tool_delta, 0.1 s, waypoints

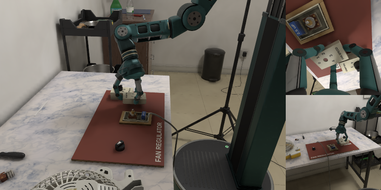R -43 434 800, -4 100 -1, -55 -1 84, 59, tips 0 -37 152, 32 19 152, -34 20 152. Camera 1186, 1 47 88, 100 -1 0

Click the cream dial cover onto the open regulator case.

R506479482487521428485t500529488i465480482m537479481
